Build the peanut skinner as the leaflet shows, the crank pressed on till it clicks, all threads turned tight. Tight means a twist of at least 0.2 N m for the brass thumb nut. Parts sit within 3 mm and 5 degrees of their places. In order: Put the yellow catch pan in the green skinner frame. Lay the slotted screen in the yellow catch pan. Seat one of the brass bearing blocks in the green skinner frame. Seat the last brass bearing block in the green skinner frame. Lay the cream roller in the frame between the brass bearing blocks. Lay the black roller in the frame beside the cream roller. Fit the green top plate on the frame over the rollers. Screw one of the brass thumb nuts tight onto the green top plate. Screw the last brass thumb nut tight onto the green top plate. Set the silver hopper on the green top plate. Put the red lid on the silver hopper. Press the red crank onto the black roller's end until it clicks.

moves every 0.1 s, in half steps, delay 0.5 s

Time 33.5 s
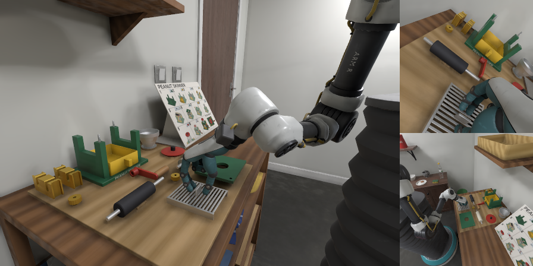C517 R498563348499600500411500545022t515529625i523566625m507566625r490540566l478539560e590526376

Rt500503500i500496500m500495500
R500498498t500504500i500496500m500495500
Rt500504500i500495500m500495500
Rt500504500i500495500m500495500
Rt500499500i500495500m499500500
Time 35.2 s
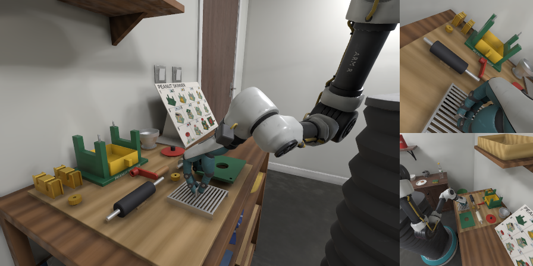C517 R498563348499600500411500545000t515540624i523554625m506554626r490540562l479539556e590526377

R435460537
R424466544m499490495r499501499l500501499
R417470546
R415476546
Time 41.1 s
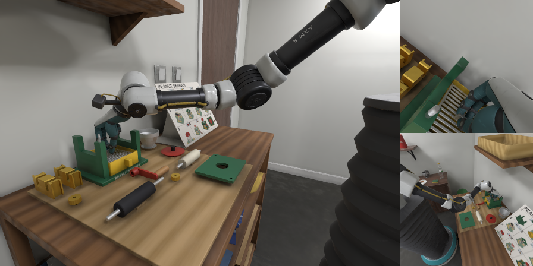C517 R428556387497600502409497541000t515540624i524554625m505553626r490543556l478542550e533506382

hold
Rt501509497i499495498m500495497
Rt499500500i500499500m500499500
Rt500498500i500502500m500502500
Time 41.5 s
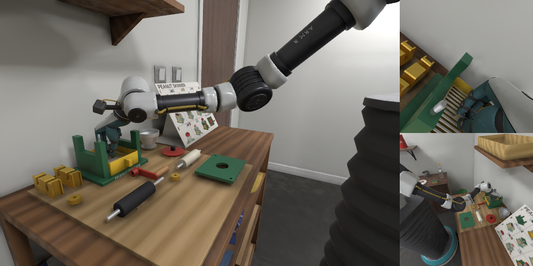C517 R428559387497600502409497541000t515540624i524554625m505553626r490543556l478542550e533506381

Rt500496500i500504500m500504500
Rt500492500i501509500m500509500r500499502l500499501
Rt500493500i500508500m500508500r500498506l501498505
Ri500504500m501505500r500499504l500499504
Ri499501500r500497504l501498504
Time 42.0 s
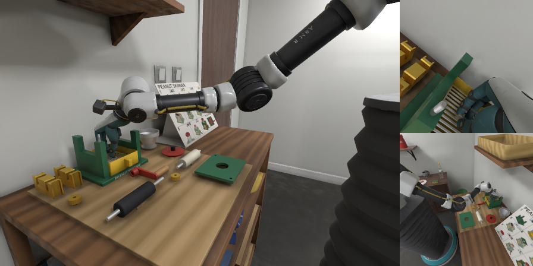C517 R427559387497600502409497541001t515538625i524555625m505554626r490543556l478542550e533506381

Rr500499505l500499504
Rl501499504
R504494499l500501503
R504492499t500501500r500500502l500500502
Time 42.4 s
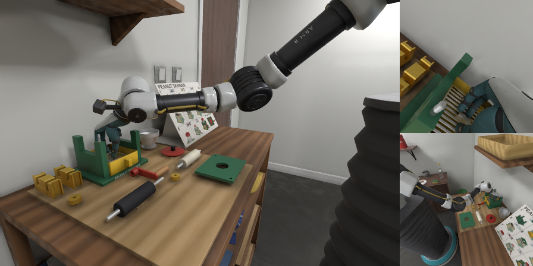C517 R428559387497600502409497541017t515531625i524563625m505562626r490541559l478540553e533506381

R502486500l500500501
R501478498r500500501
R503466495502498500500
R505452495504496499500
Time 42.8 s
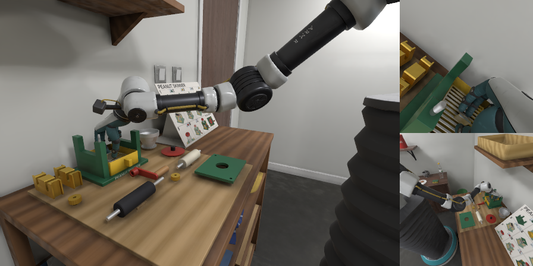C517 R428559387497600502409497541018t515530625i524563625m506563626r490540565l479539558e533506381

R501438487506490500500
R499426480509482502500
R498422466511474501500
R496424450513470501500
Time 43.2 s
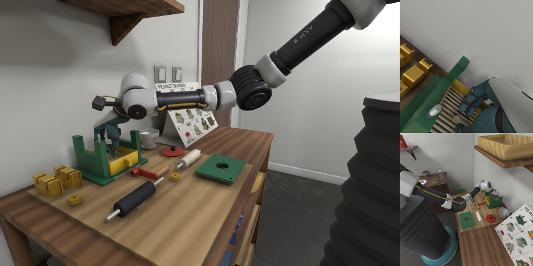C517 R427556387497600502409496541017t515531625i524563625m506563626r490540566l478539559e533506382

R492430434515466500500
R491440422516466500500
R488450412516464500500
R487460406516464500500
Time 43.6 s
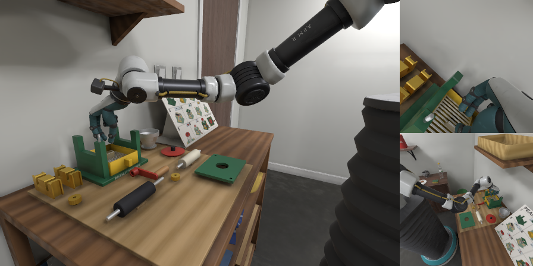C517 R427544384496600507405494532017t515531625i524563625m506563626r490540566l478539559e533503386

R486468404515466500500
R488476404515466502500
R488482404515464502500
R488490402517464502500
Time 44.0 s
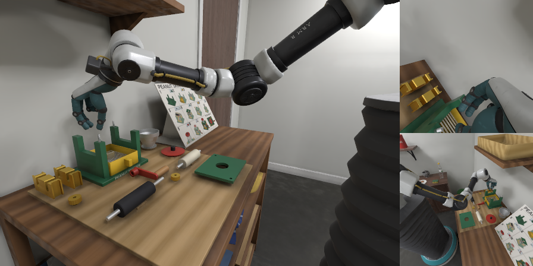C517 R425531371493598516401492509017t515531625i524563625m506563626r490540566l478539559e530502383

R490494410515468500500
R492500419513472501500
R494502442511478501500
R496504460506484500500
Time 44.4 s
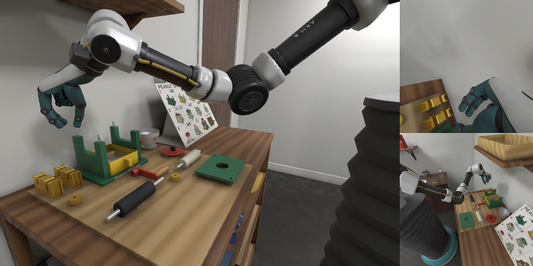C517 R422525352487596525402491483017t515531625i524563625m506563626r490540566l478539559e525506367

R500502477504492501500
hold
hold
hold
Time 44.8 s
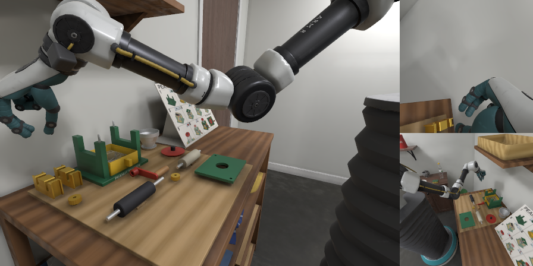C517 R419525335481593531408494462017t515531625i524563625m506563626r490540566l478539559e523507351

hold
B500500499
B500500491
B501500475
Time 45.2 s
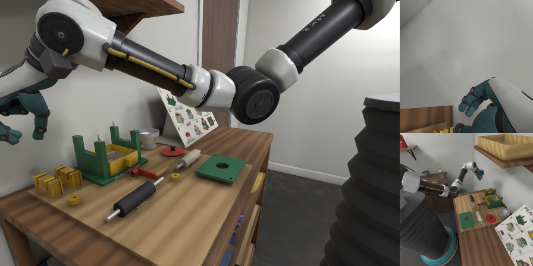C517 R418526331479592533410495457017t515531625i524563625m506563626r490540566l478539559e523507346

B501501458
B501501444
B501501436
B501501432
B501502435
B501502445
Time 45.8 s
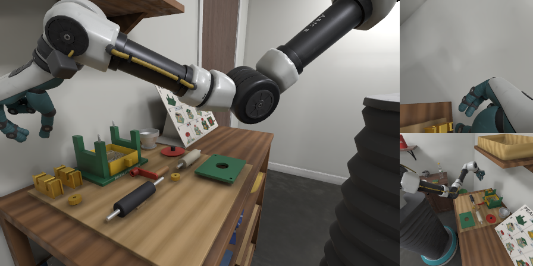C517 R419526337480592533409495460017t515531625i524563625m506563626r490540566l478539559e524507349

B501501457
B501500474
hold
hold
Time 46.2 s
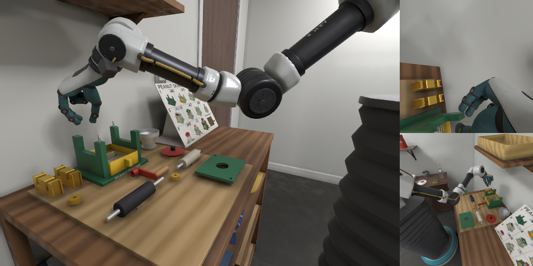C517 R427526370486592536403495477017t515531625i524563625m506563626r490540566l478539559e532507363

R501496498500500500500
hold
hold
hold
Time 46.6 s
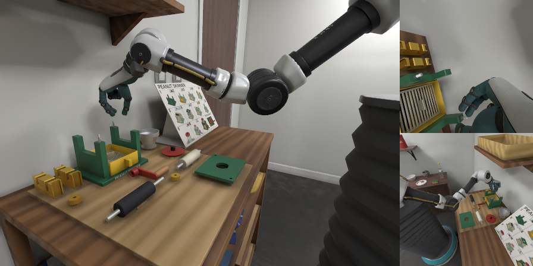C517 R436526392491592537401495490017t515531625i524563625m506563626r490540566l478539559e539507372

hold
hold
hold
R501494498
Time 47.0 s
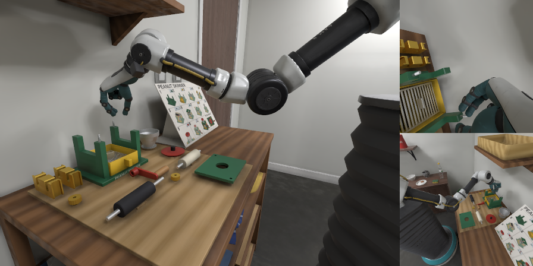C517 R436526392491592537401495490017t515531625i524563625m506563626r490540566l478539559e539507372

Re497506503
R503494497e495512503
Re493518506
Re491516506
Re491518504
Re489522505
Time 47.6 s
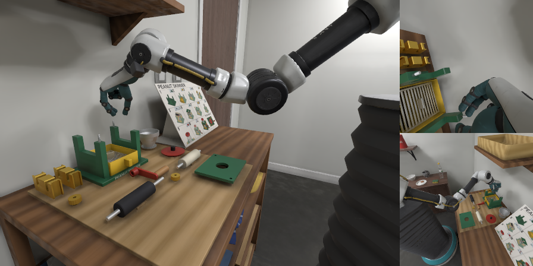C517 R436526392491592537401495490017t515531625i524563625m506563626r490540566l478539559e539507372

Re487524505
Re485526506
R502492500e483526506
Re483528504
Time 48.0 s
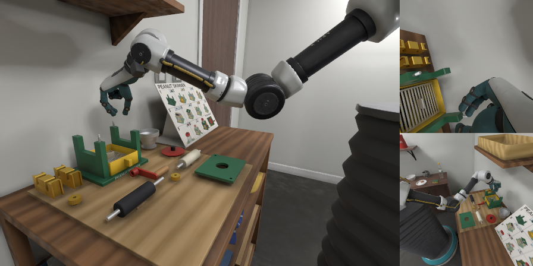C517 R436526392491592537401495490017t515531625i524563625m506563626r490540566l478539559e538510372

Re481528505
Re481528505
Re481528505
Re480528503
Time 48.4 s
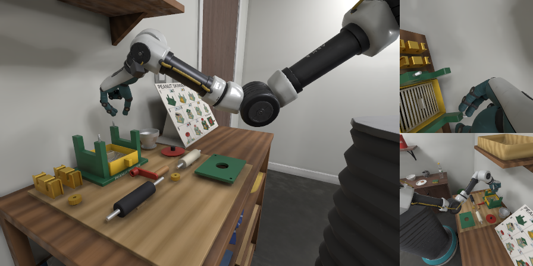C517 R436526392491592537401495490017t515531625i524563625m506563626r490540566l478539559e536515372

Re480526503
Re480526503
Re478524503
Re478526501
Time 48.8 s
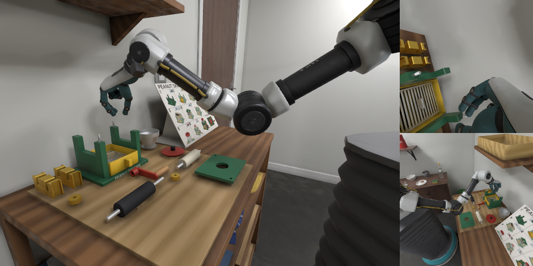C517 R436526392491592537401495490017t515531625i524563625m506563626r490540566l478539559e532521373

Re478524501
Re478524501
Re478524501
Re477524500
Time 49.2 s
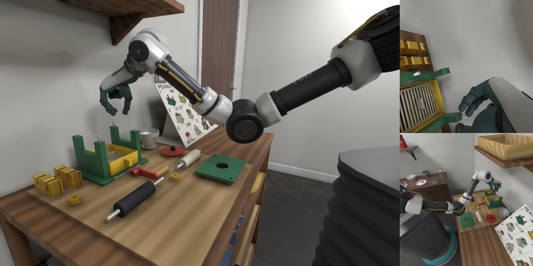C517 R436526392491592537401495490017t515531625i524563625m506563626r490540566l478539559e528527373

Re480520501
R501496498e484516500
Re488512501
R503498497
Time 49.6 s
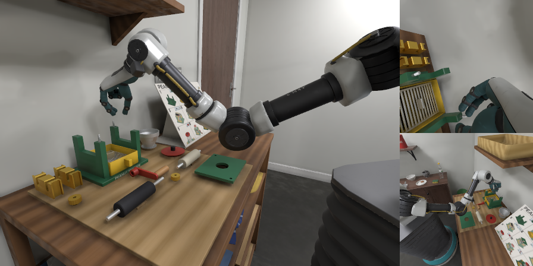C517 R436525393491592537401495490017t515531625i524563625m506563626r490540566l478539559e524532373

Re494508501
hold
hold
hold
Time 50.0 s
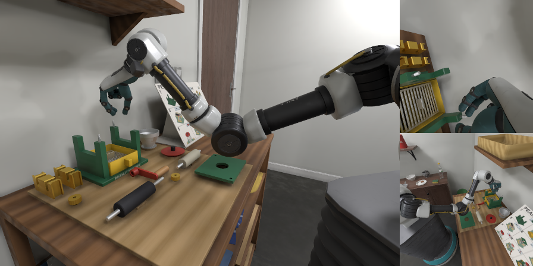C517 R436525392491592537401495490017t515531625i524563625m506563626r490540566l478539559e520536372

hold
hold
hold
R498500490502496500500t500490500i500509500m500509500
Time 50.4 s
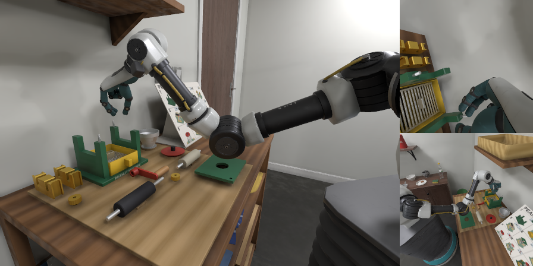C517 R436526392491592537401495490017t515531625i524563625m506563626r490540566l478539559e518538372

R491500480504492499500
R483500463508484498500
R477502448510478498500
R469506434512472497500
R465512424514468497500
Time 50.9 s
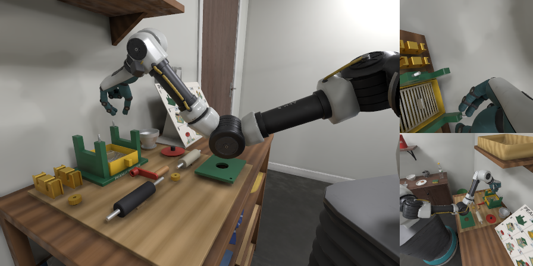C517 R436526392491592537401495490017t515531625i524563625m506563626r490540566l478539559e518538372

R462518421516466496500
R462522421516466496500
R465528424516464496500
R465534426516464496500
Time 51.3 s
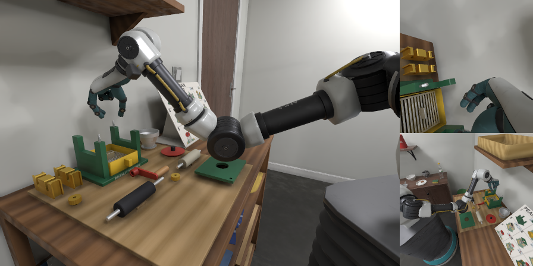C517 R432526385488591541403497477035t515521625i524572625m506572626r490540566l478539559e516537366

R466542430516464496500
R469546432516466496500
R469552435516466496500
R472554439514466497500
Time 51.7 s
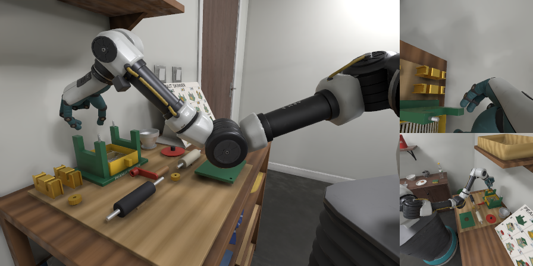C517 R423531369481586546411504455036t515521625i524572625m506572626r490540566l478539559e514536354

R477552450512470497500
R484544459510474498500
R489532472508480498500
R493520481506486499500
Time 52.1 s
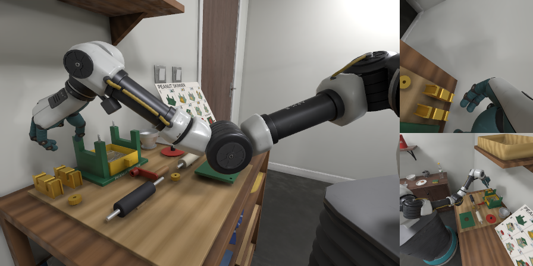C517 R415540356472582550424513436036t515521625i524572625m506572626r490540566l478539559e513535345

R498508492
hold
hold
hold
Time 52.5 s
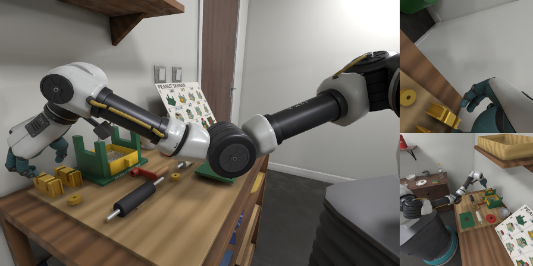C517 R410550346464578550439521423036t515521625i524572625m506572626r490540566l478539559e513534340

hold
R504498499
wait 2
R504496499
hold
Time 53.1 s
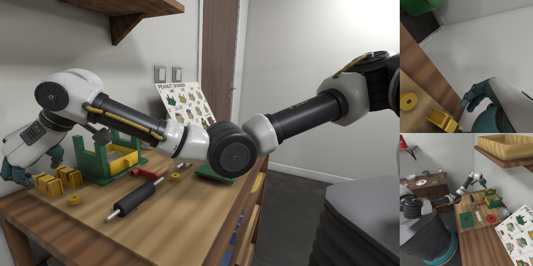C517 R409552345462578550443522421036t515521625i524572625m506572626r490540566l478539559e513533339

hold
R498506507
R493516514
R487528522500502502500
R485534524
R487532522
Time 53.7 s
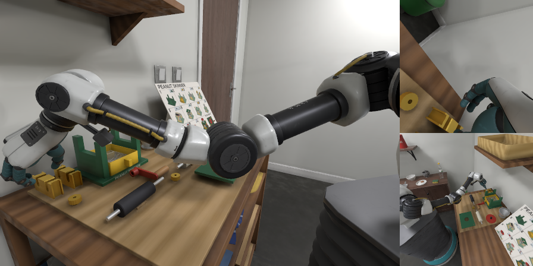C517 R409552345462578550443522421036t515521625i524572625m506572626r490540566l478539559e514534339

R490522517
R493512512
R498506507
hold
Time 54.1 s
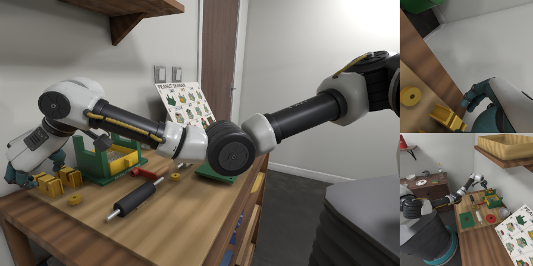C517 R407557348462578550442522422036t515521625i524572625m506572626r490540566l478539559e513533341

hold
R503498497
hold
hold
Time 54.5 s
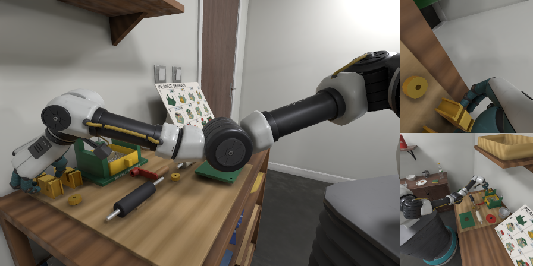C517 R404562352462577550442522422036t515521625i524572625m506572626r490540566l478539559e512532343

hold
hold
R503494497
hold
hold
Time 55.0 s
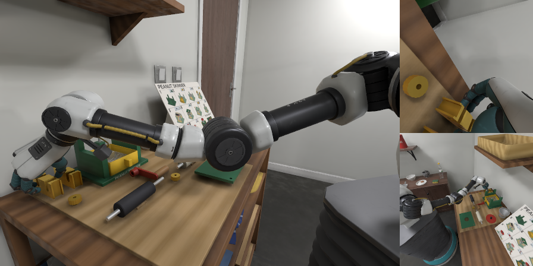C517 R404562352462577550442522422036t515521625i524572625m506572626r490540566l478539559e512532343

R504496499
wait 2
Rt500507500i500495500m500494500
hold
Rt500507500m500494500
Rt500506500i500495500m500494500
Rt500500499m500494499
Ri500495500m500499499
Rt501508498i500498499m500496498
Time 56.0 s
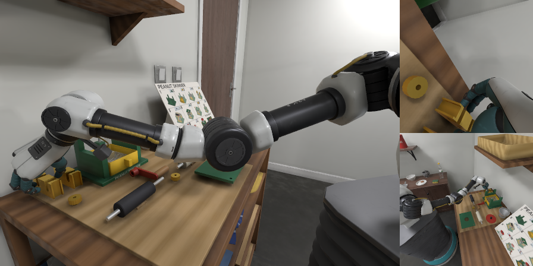C517 R404562351462577550442522422033t515522625i524571625m506571626r490540566l478539559e512532343

Rt502520495i499495498m500492497r500501498l501500498
Rt503530490i498490496m499488495r500500497
Rt503531489i498487496m499486494r500500497l501500497
R503492497t503529489r500500497
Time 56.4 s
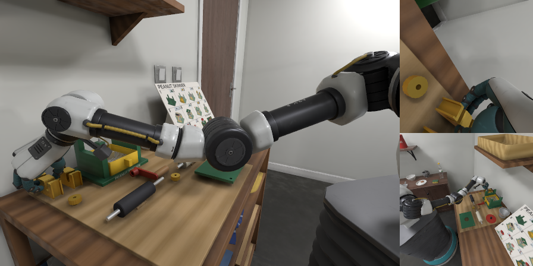C517 R404562352462577550442522422022t515528625i524565626m506565626r490540566l478539559e512532343

R503484497t502528489r500500497l501500497
R503472497r500500497
R502454500i498486495m499485493r500500497l500500498
R504438499i498485495r500500497l500500498
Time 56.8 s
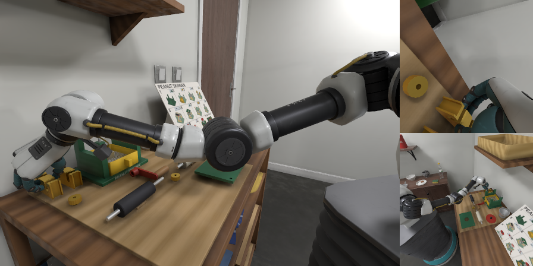C517 R404562352462577550442522422019t515530624i523564625m506564625r490540564l479539558e512532343

R506422499
R506412500499500502500t501526490r500501498l500501498
R510408506497498503500
R514410513495498503500
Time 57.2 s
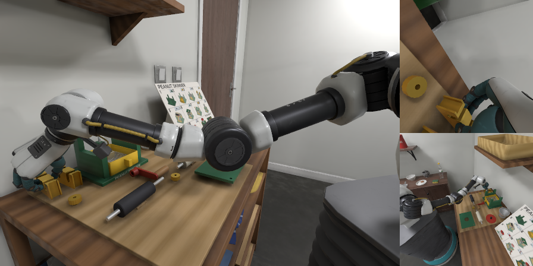C517 R404561351462578550442522422018t516531624i523565625m506564626r490540561l480539555e512532343

R520410524493498504500r499501499l500501499
R527414534489498507500
R534422545487496507500
R541432556487496507500r500501499l500501499
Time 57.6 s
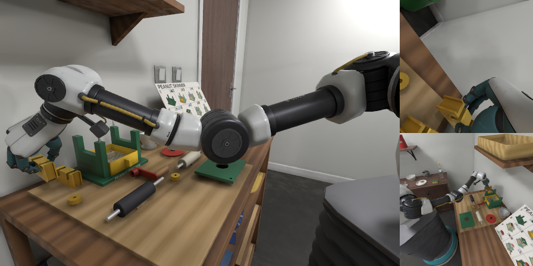C517 R405548352461577550442522422018t516531624i523565625m506564626r491540558l479539553e510527343

R545442565489496505500
R549454572489496505500
R552464576489496505500
R555474579487498507500
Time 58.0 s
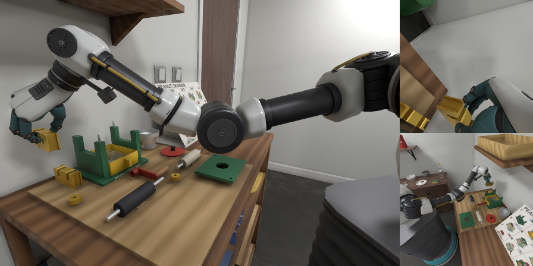C517 R408531356458579545442515420018t516531624i523565625m506564626r490541557l478541551e509524347

R553484582487498507500
R554496583487498507500
R553506582487496505500t500526490r500501500
R551518574487496505500
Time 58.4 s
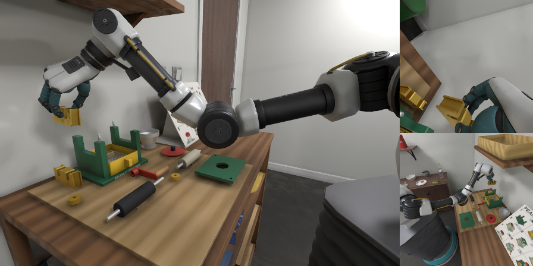C517 R416520368453580537444506417018t516531624i523565625m506564626r490542556l478542551e510526361

R547530566489496507500
R541536556489498507500
R532536544491498504500
R521530528493498504500
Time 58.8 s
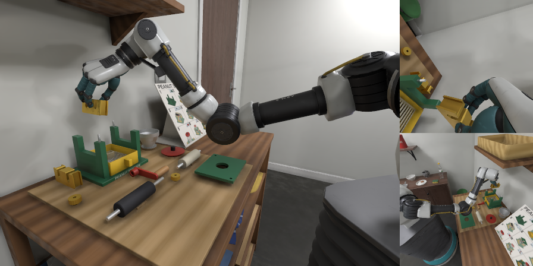C517 R426517385449580530446496416018t516531624i523565625m506564626r490542556l478542550e519531383

R514522515495498503500
R508512506
hold
hold
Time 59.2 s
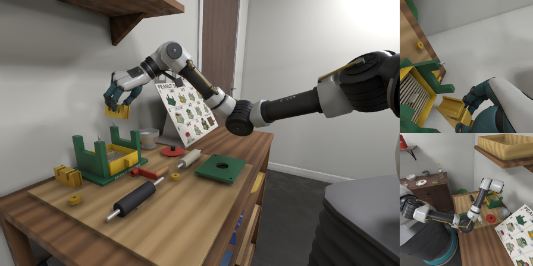C517 R435524399444580522449487415018t515531624i523564625m506564626r490543556l478542550e537531408

hold
R504496499502500500500
R504498499
R506502499504500499500
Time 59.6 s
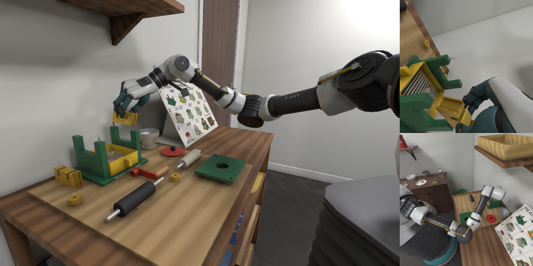C517 R437530403443580518450483415018t515531624i523564625m506564626r490543556l478542550e547528417

R505504497506500499500
R505506497
R503504497502500500500
R501502498
